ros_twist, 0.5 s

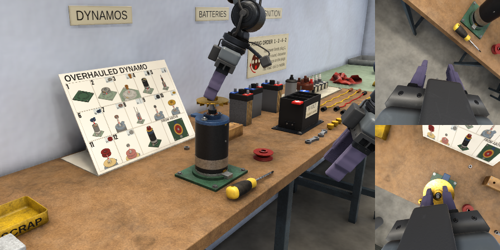R 513 -131 229, 42 -4 -91, -11 -99 0, 27. L 293 148 153, 45 -24 -86, -27 -95 13, 50. Base. Camera 562 771 427, 1 -95 -30, -100 -1 -1

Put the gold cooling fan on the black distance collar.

right_twist: {linear: {x: 0.000, y: 0.000, z: -0.045}, angular: {x: 0.00, y: 0.00, z: 0.00}}
right_gripper: {position: 0.000}
left_twist: {linear: {x: 0.000, y: 0.000, z: 0.000}, angular: {x: 0.00, y: 0.00, z: 0.00}}
left_gripper: {position: 0.050}
cmd_vel: {linear: {x: 0.000, y: 0.000}, angular: {z: 0.000}}
